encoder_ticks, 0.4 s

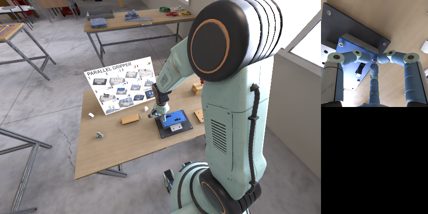R joints -9 19 123 -2 30 11, 382 66 50, 0 0 -100, 100 -1 0, 15, tips 0 -17 133, 13 8 133, -14 7 133. Torso joints 278. Base. Camera 41 187 658, 55 -19 -81, -32 -95 0
1942,2267,3445,2024,2391,2178,15,0,-17,133,13,8,133,-14,7,133,278,0,0,2048

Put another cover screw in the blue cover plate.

1942,2261,3444,2024,2397,2178,19,0,-17,133,15,9,133,-15,8,133,278,0,0,2048
